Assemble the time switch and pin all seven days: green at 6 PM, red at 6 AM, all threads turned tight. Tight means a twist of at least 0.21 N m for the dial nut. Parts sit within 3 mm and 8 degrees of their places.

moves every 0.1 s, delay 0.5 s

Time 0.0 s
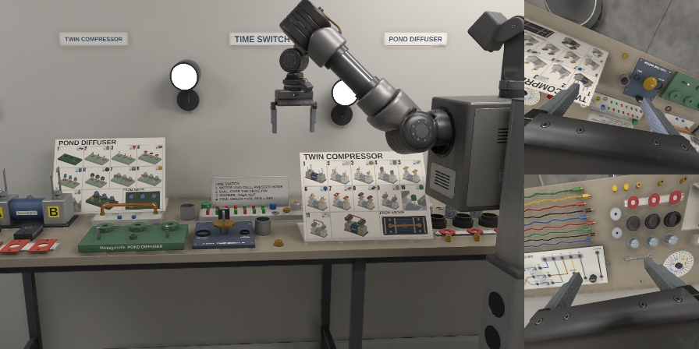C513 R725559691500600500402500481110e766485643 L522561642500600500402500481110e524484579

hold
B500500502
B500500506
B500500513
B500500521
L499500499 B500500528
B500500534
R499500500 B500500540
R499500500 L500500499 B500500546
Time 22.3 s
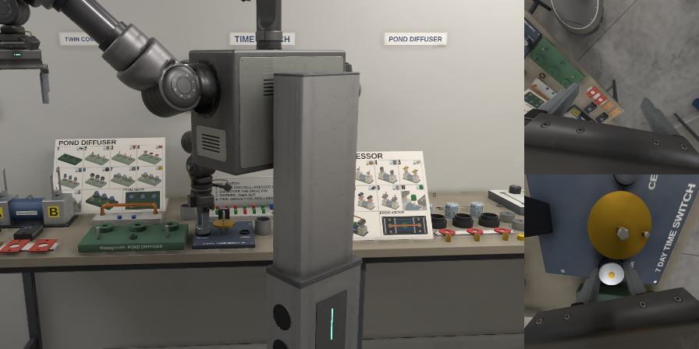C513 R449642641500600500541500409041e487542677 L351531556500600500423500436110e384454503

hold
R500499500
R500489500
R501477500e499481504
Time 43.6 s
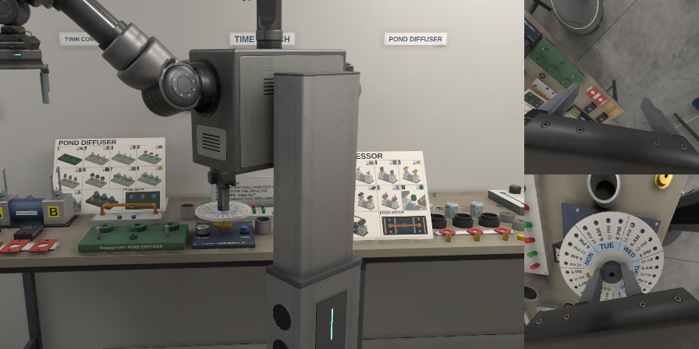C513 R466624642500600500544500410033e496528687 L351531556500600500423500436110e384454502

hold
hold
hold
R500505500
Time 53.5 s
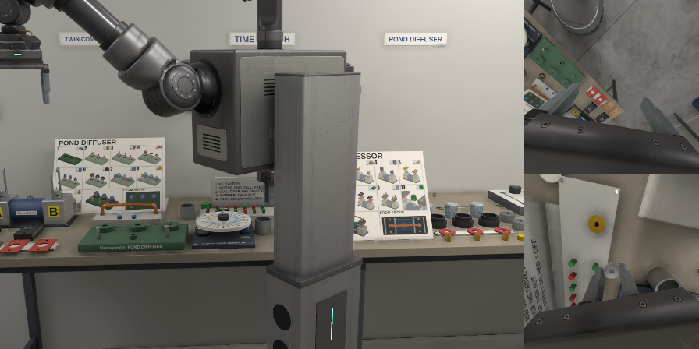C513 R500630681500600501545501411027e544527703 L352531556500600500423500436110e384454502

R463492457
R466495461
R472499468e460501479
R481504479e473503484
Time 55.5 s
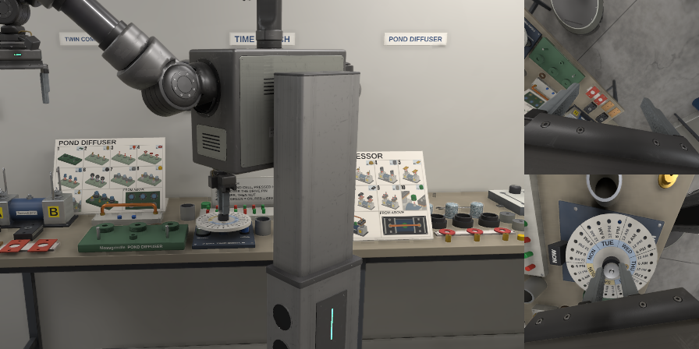C513 R466627642500600500545500411027e496531687 L352531556500600500423500436110e384454502

hold
R500500500500500500512
hold
hold
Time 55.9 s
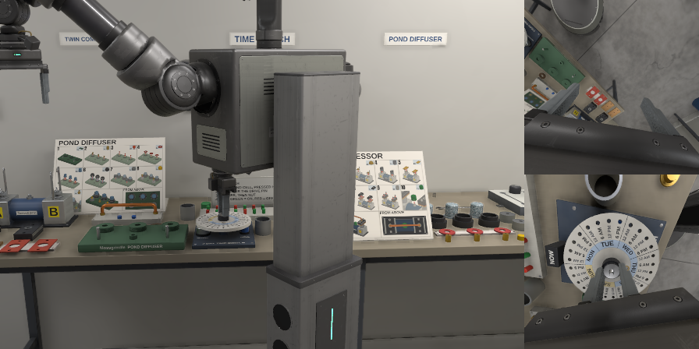C513 R466628642500600500545500411027e496532687 L351531556500600500423500436110e384454502

hold
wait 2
R501494500
R501483501
R508478508500498500500
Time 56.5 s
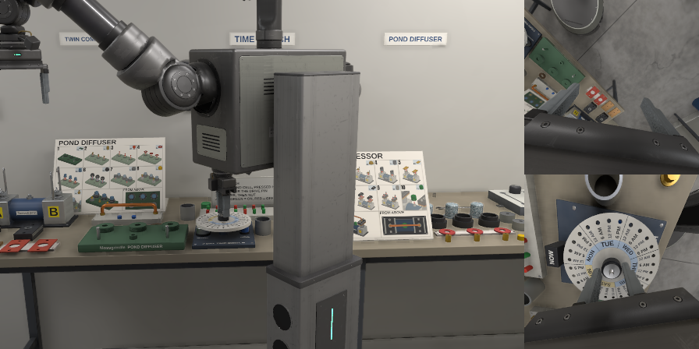C513 R466629642500600500545500411039e496532687 L351531556500600500423500436110e384454502

R522484521500495500500
R534494532500490500506e542489524
R539502538500485500500e550493525
R541507540500482500500
R540509539500482500500
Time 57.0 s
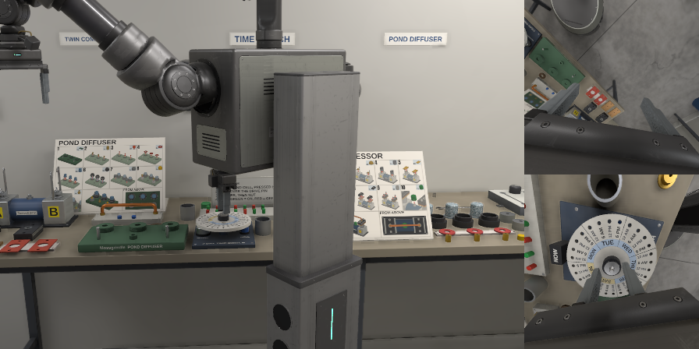C513 R466624642500600500545500411039e496530687 L351531556500600500423500436110e384454502

R540510538500482500500
R539510538500482500500
R539510538500481500500e556498507
R540510539500481500500
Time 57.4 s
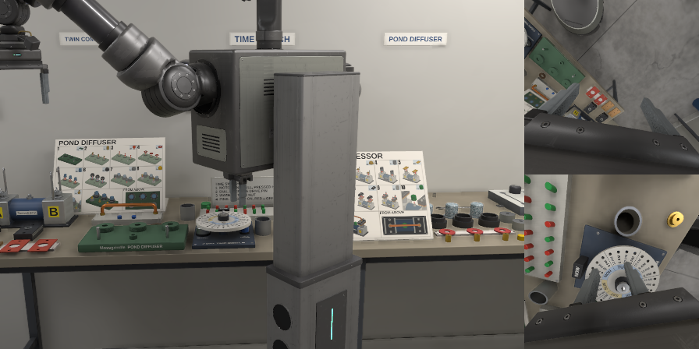C513 R479622655500600500559500419045e511525696 L352531556500600500423500436110e384455502

R540511539500481500500
R539513538500482500500
R536514535500481500500
R531515530501481500500
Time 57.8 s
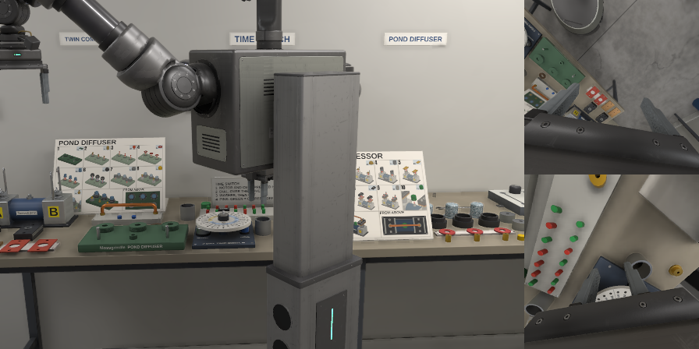C513 R497627673499600500580500440045e541526703 L351531556500600500423500436110e384454502

R522514522501483500500
R514514514501487500500e513511496
R507510507500492500500
R503505503
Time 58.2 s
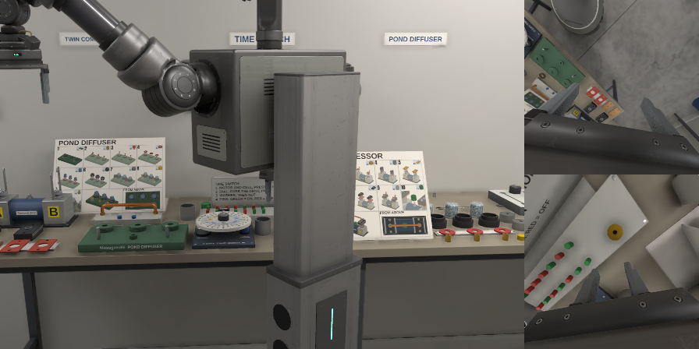C513 R511631687499600499591500459045e557526703 L352531556500600500423500436110e384454502

R500501501500499500500
hold
hold
R499507500
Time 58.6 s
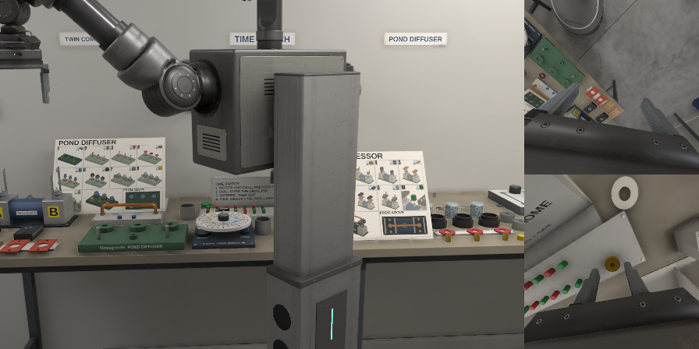C513 R520637695500600500598500480045e567529701 L352531556500600500423500436110e384454502

R499514500
R500514500
R500508500
hold
hold
